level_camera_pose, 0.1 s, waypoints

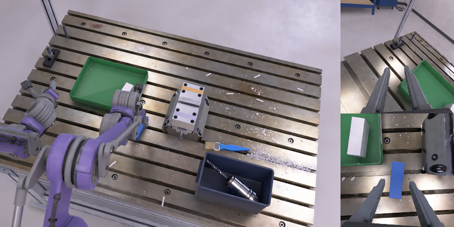R -77 1090 583, 10 97 24, 92 0 -39, 54. L -402 1020 681, -20 56 80, 76 -43 49, 32. Camera 1168, 3 87 49, 100 -4 0
R481773396510597524592500461054 L399755420480556580576457549032

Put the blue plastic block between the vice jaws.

R481779397510597523592500460054 L400755420
